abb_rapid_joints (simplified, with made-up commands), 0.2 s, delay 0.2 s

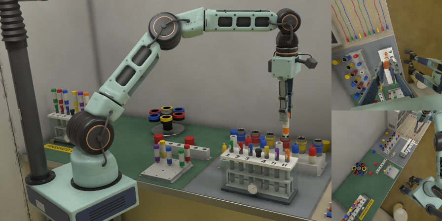R joints 8 43 -45 61 29 87 28, 540 -301 1156, -1 0 -100, -96 -27 1, 19. Torso joints 408. Base. Camera -589 -1055 1640, 62 72 -32, 74 -67 -7
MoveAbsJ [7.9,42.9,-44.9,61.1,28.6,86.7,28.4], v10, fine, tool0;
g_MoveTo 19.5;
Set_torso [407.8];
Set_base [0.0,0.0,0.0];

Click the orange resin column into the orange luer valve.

MoveAbsJ [8.2,44.1,-44.3,63.4,29.0,83.1,27.4], v50, fine, tool0;
g_MoveTo 0.0;
Set_base [0.1,0.1,0.0];
